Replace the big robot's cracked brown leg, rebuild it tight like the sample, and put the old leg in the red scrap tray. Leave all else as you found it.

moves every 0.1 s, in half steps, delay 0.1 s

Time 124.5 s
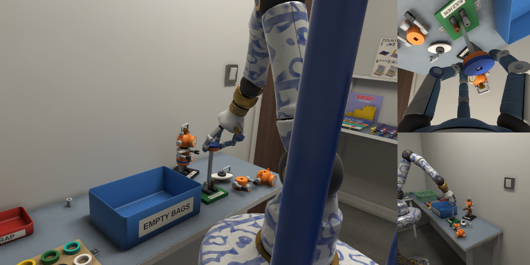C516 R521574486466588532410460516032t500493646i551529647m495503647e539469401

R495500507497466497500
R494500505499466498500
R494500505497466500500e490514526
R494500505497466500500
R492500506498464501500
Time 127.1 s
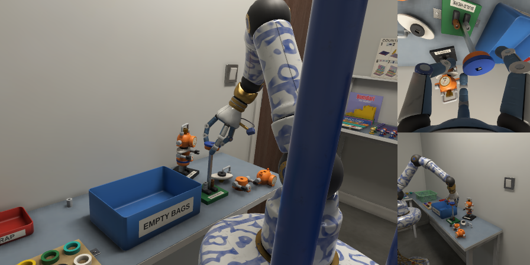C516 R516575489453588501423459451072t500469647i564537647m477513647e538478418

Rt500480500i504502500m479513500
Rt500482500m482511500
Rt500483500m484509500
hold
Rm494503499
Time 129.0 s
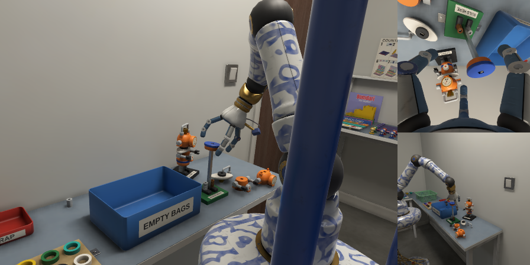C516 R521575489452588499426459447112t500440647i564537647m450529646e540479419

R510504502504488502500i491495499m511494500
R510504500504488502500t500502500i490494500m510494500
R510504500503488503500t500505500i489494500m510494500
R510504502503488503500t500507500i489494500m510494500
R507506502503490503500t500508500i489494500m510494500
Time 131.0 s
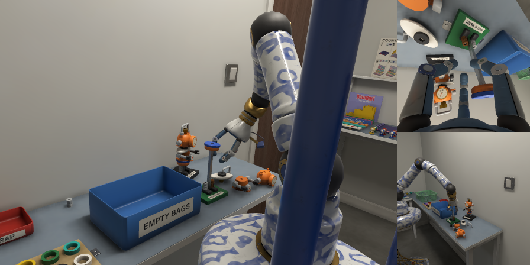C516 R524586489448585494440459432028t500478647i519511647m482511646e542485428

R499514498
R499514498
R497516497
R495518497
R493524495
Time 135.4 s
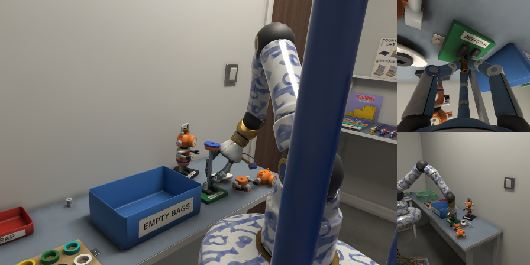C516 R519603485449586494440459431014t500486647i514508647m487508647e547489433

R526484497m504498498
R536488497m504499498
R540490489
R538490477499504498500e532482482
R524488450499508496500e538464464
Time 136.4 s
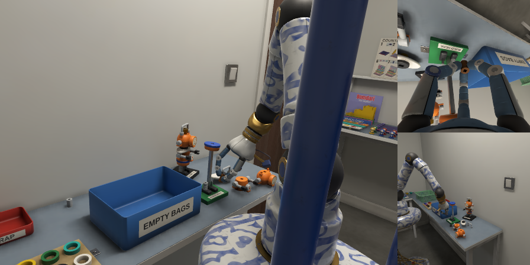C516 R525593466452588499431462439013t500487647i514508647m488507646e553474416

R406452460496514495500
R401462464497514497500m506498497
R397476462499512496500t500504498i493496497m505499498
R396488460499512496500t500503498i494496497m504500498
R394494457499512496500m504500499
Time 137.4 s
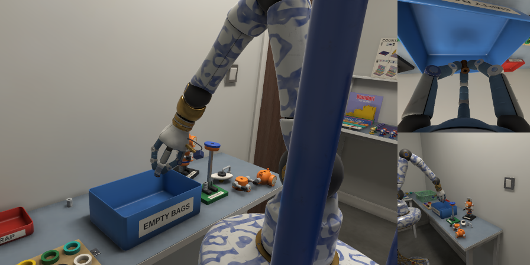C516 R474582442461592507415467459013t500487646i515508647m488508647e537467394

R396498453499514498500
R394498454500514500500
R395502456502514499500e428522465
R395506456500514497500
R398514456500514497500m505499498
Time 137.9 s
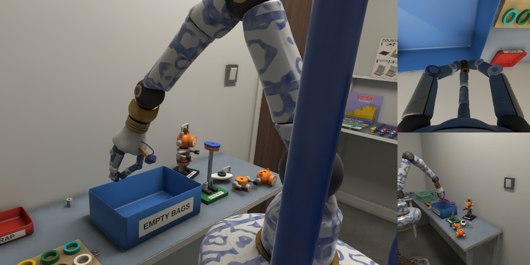C516 R447582430464593511410469469013t500487647i514508646m488508647e521471388

R402526461502514499500i493496497m504499498
R408542469502514499500
R417560477500514500500t500504498i492496496m505499498
R430578487500514500500i491495495
R442588495502514499500t501505498m506499497
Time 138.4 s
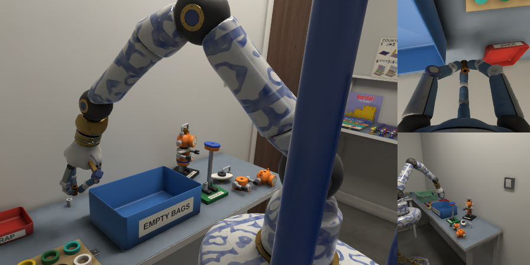C516 R422591421469594516406472481013t500487647i514508647m488507646e500484380

R459584500502512499500
R474572503501508502500i492495496
R490556503m506499498
R497542503
R501528502t501503499m505500499
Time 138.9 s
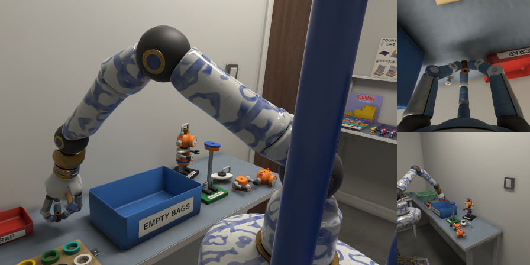C516 R412611420472594519404473489013t500487646i514508646m488507646e486500379

R503518500t500502499i495497498m503500499
Rt500501499i498499499m501500499
Rt500500499i501500500m500500499
Rt500499500i501500500m499501500
Rt500498500i501501500m498501500
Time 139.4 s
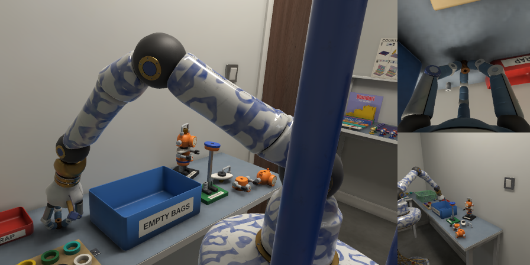C516 R412615420471594519404473489015t500487646i515509647m487508646e484502380

Rt500497500i502501499m497501500
Rt500493500i505503499m495503500
Rt500492500i505503500m495503500
Ri503502500m496502500
hold
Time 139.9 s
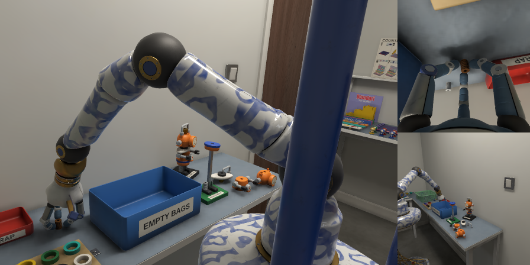C516 R412615420471594519404473489026t500480646i519511646m483510646e485502380

hold
hold
R502488499m499500500
R504476499500502500500
R506462501499506498500e508484481
R502458506499514498500e507486477
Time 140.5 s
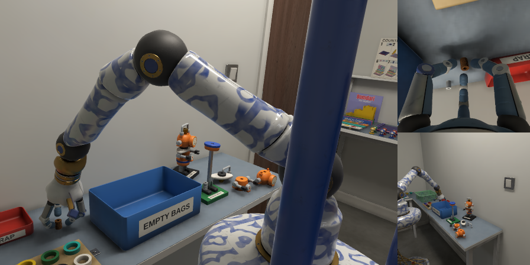C516 R412613420471594519404473489030t500477646i520512646m481511646e485500379

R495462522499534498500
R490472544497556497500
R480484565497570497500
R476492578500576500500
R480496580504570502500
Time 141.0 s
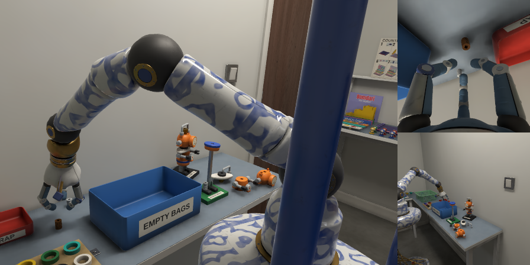C516 R411604428482595525407475525030t500477646i520512646m480511646e482505374

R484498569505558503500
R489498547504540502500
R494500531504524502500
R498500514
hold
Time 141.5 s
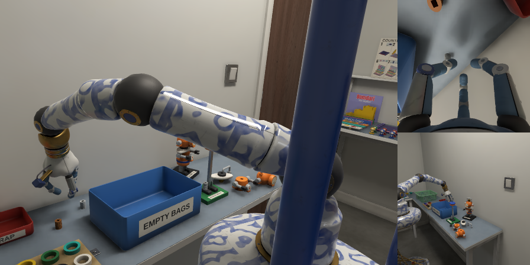C516 R407604444495594533427474563030t500477646i520512646m480511646e476521380

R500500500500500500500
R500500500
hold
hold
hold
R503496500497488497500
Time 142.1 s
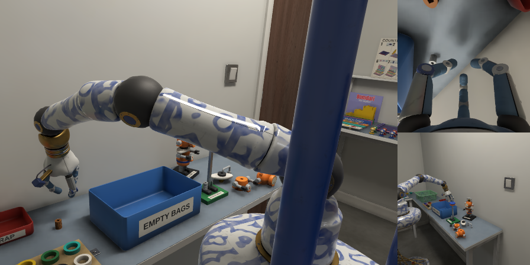C516 R407604444495594534428473564030t500477646i520512646m480511646e476521380

R507490499495470491500t500504499i496498499m505498499
R512480498492446486500t500502500i499499500m501500500
R513474497488428482500i499499500m502499500
R517472499486416480500t500504499i495497498m505497498
R517472499486412483500t500501500i500500501m500499500e526464538
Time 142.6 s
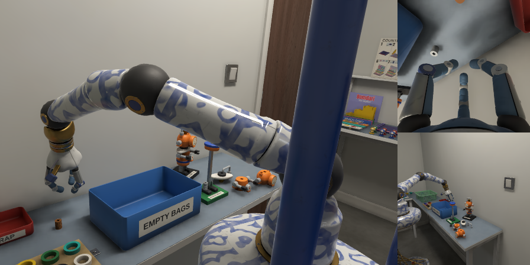C516 R409601444493596527408483536026t500479646i519511646m482510646e479515385

R517470499487410487500t500503499i496498499m504498499e526466538
R517472499488410489500t500498501i502501502m497502502
R518476501488410492500i501501501
R520480502489408496500m497502501
R521482504490408498500
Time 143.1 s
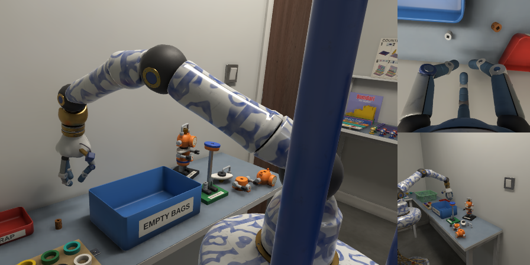C516 R414594443489599509409494459024t500480646i517510646m483510646e486506395

R522488505491408502500
R523492507492410506500
R526498510492410509500
R527500511492410512500e526502546
R527504511494410515500
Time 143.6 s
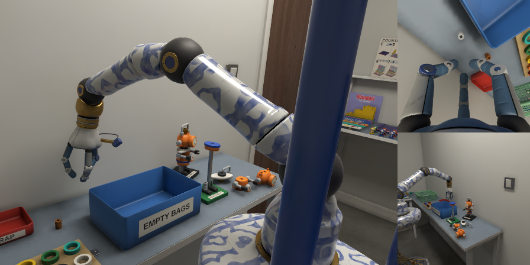C516 R419590444485598491469487406026t500480647i518511647m482511647e494503408

R526506510495410519500
R527508511495410522500
R527514514495414522500
R526524513496424524500e531528555
R519542508497448518500e531534555
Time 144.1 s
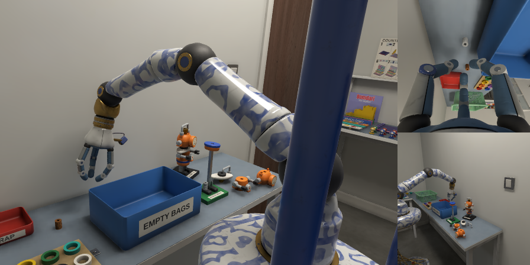C516 R426592447482595474548485414026t500479647i518511647m482511647e501505421

R512556506499472511500e526540551
R505550503501488504500e515534534
R503536503
R500518500
R500506500
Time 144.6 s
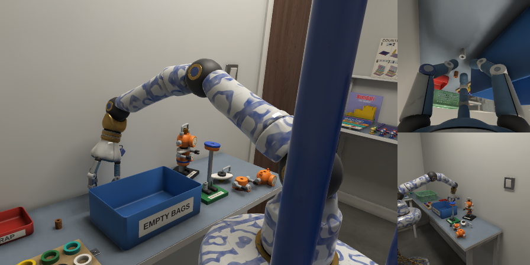C516 R429603449481593468570490429026t500479647i518511647m482511647e506514431

hold
hold
R497510500
R493520498e498520510
R489528496e498528514
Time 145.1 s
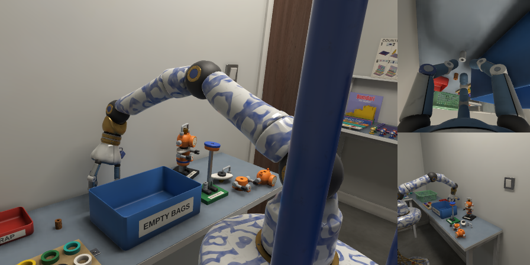C516 R429605449481593468570490429026t500479647i518511647m482511647e506515431

R491530495500502500500e498528514
R491530492e499524508
R494526492e498520507
R495520494
R498516494
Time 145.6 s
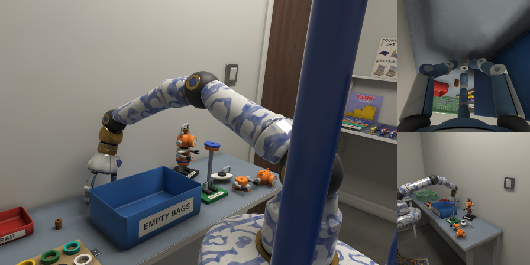C516 R426613447481593468569490429026t500479647i518511647m482511647e505521434

R499510496
hold
hold
Rt500503500i498498500m502498500
Rt500505500i496497500m504497500
Rt500505500i496497500
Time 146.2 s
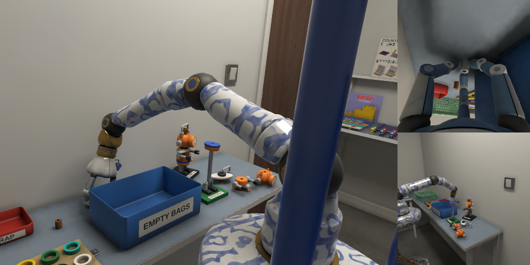C516 R426615447481593468569490428023t500481647i517510647m483510647e505523434

Rt500505500i495497500m505498500
Rt500505500i495498500m505498500
Rt500501500i499500500m505497500
Rt500503498i496497497m504497497
Ri495496497
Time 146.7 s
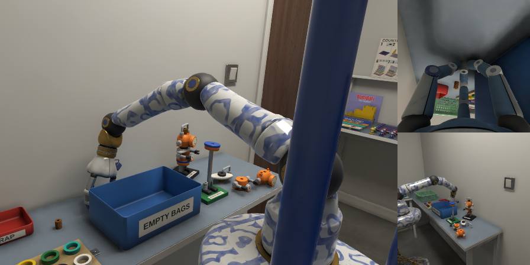C516 R426615447481593468569490428015t500485647i514508647m487508648e505522434

Ri495497497m503498497
hold
Ri496497498
hold
hold
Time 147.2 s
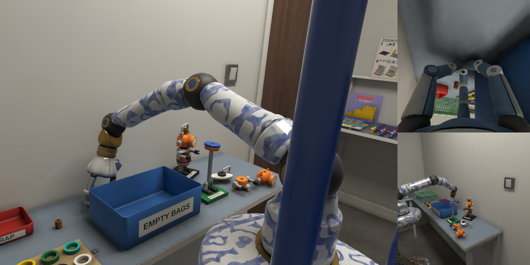C516 R426615447481593468569490428013t500485646i512507646m487507646e505522434

R501488504t500504498
R503474507i496496498m504498498
R508458509m504497498
R508446509t500504498i495496497
R506428508
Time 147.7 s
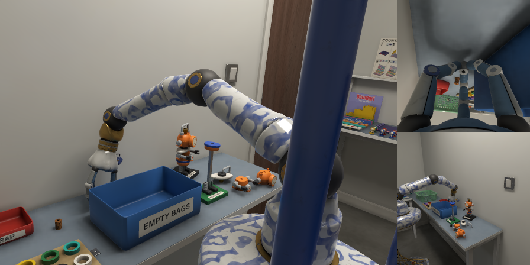C516 R427609448481593468569490428013t500486646i513507647m487507646e506520434

R505416503m505497498
R505412503t500505498i495496497
R511420504497504500500i494495497
R532436502499514498500
R558454499499524498500
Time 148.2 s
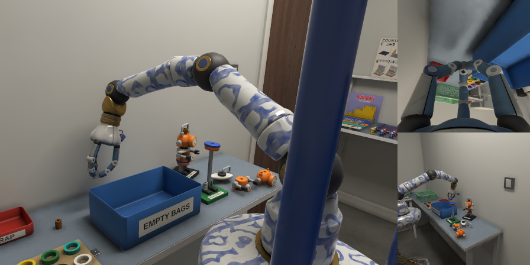C516 R429588450480593468567490427013t500486646i512507646m487507646e510510432

R586468498497530497500i495495497
R603480497496534495500
R611486498496536498500
R614490498496534498500
R614494501495532497500e571442464
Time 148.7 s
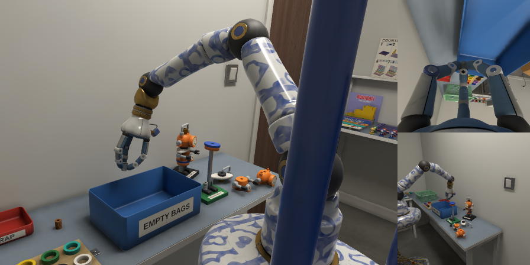C516 R453581449473593474543487411013t500486646i513507646m487507646e530489428

R611496501495532497500
R612498502494532499500
R613498504494532499500
R612500505494532499500
R609500505493532498500
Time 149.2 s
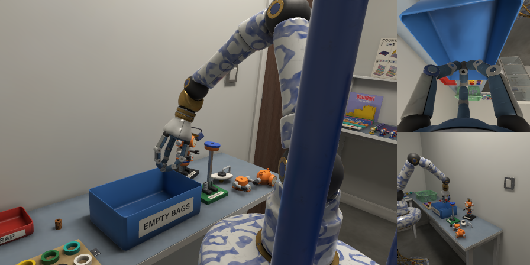C516 R482581450466592479515483403013t500486646i513507646m487507646e548476418

R610502506492532499500
R610506509492532499500
R606512517493532501500
R601520526493534501500e557508503
R594534540490534500500e575526527
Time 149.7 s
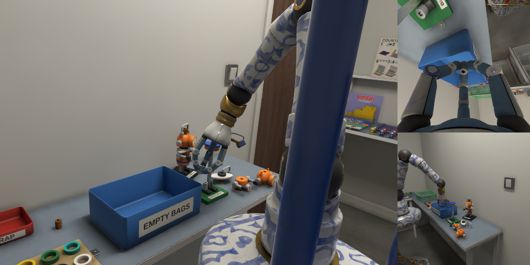C516 R511583454460590484486477404013t500486646i513507646m487507646e561471410

R584546553490536503500e584542543
R571552563490536503500e574552551
R561552569490538503500
R542546577490538503500
R520536582488538504500
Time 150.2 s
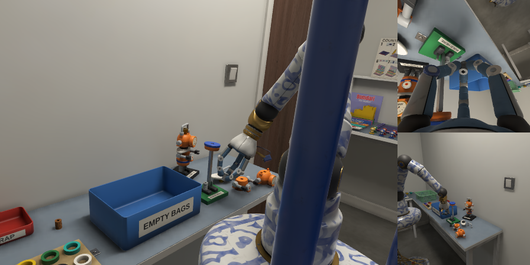C516 R530595470453588490457467416013t500486646i513507646m487507646e580482420

R492524570490534503500
R472512551493526503500
R461508531496516501500
R460508517
R465508508
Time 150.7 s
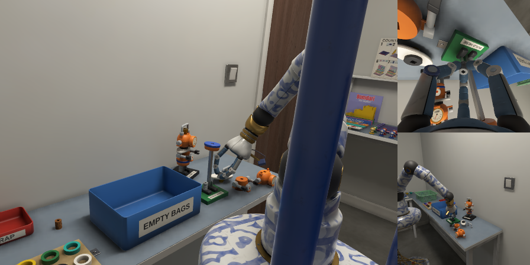C516 R526600484449586493440459431013t500486646i513507646m487507646e580491431

R473506504
R484504503
hold
hold
hold
R501502502500492500500
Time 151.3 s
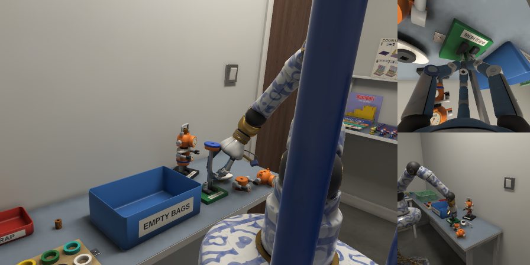C516 R521601485449586494440459431013t500486646i513507646m487507646e577493433

R503504503500484500500
R503506503500478500500
R504506505500478500500
R501506504500484500500
R500506503500492500500
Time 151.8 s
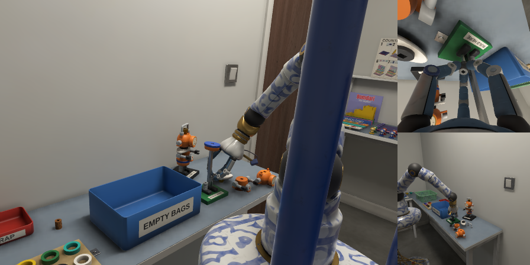C516 R521602485450586488448459425013t500486646i513507646m487507646e577496436

R500506500500496500500
R499506498t500506497m504496497
hold
R495502497
R495500497
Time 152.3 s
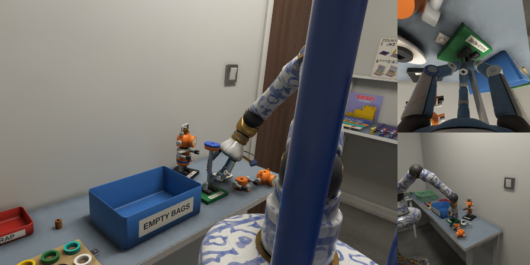C516 R521604486451586485453459422013t500486646i513507646m487506646e576498437

R495500497
R495500497
R493500495
hold
hold
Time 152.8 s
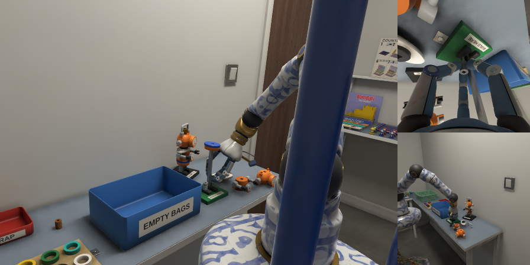C516 R520604485451586485453459422013t500486646i513506646m487506646e576497437

hold
R496502498
R496504498t500505499m505498498
R495506497500502500500
R496510495500506500500
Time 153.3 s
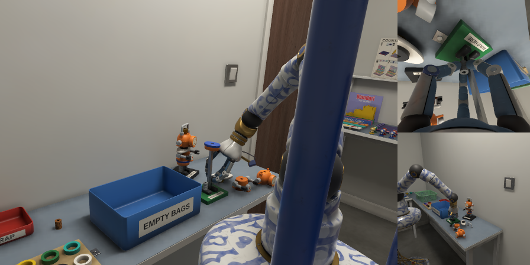C516 R520604485451586485453460422013t500486646i513506646m487506646e576498437

R497514497500510500500
R497516497500512500500
R497514497500512500500
R497512497500512503500
hold
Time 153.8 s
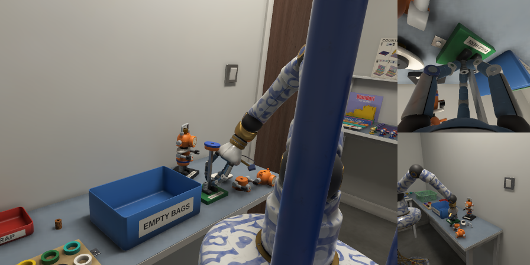C516 R519607485450586490446460426014t500485647i514505646m487507646e576498437

hold
R497502497t500506497i492498497m505496497
hold
Rt500504498i494498498m504497498
R497502497t500501500i498499499m501499499
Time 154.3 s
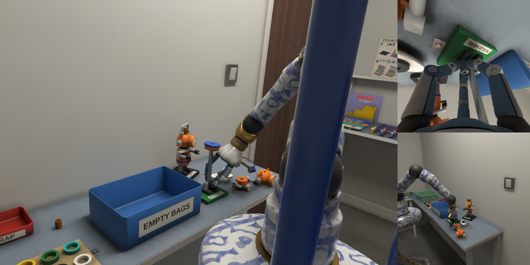C516 R520608485449586491444460427014t500486646i514506647m487507646e577498437

Rt500499501i501500500m500501500
Rt500499500i501500500m499501500
Rt500498500i502501500m498501500
Rt500498500i502501500m498501500
Rt500495500i505503500m495503500
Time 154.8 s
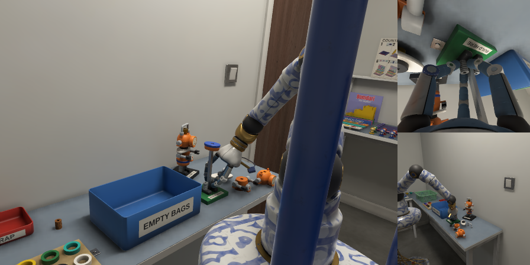C516 R519608485449586491445459427018t500483647i516506647m485508647e577498437

Rt500494500i503503500m496502500
Rt500495499i502503500
Rt500499500m499501500
Ri500502500
hold
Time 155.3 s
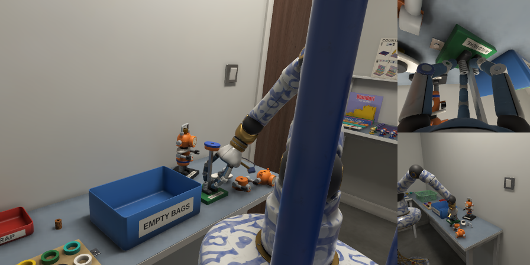C516 R519608484449585491445459427028t500477647i519510647m481511647e577498437

hold
R501490502500504500500
R503478500500508500500
R504468502500508500500
R507462505500508500500
R512452508
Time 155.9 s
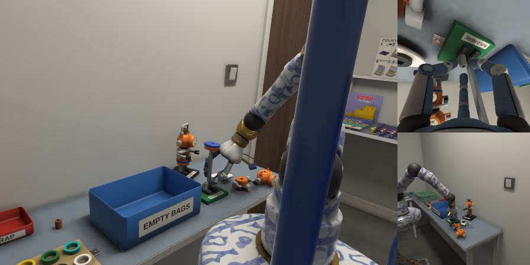C516 R520603485449585493441459430028t500478647i519511647m481511647e577495435

R517444512
R518438513
R516434513t500498500i502501500m498501500
R512432508t500492500i507504500m493504500
R507432505499500498500t500487500i511507500m489507500
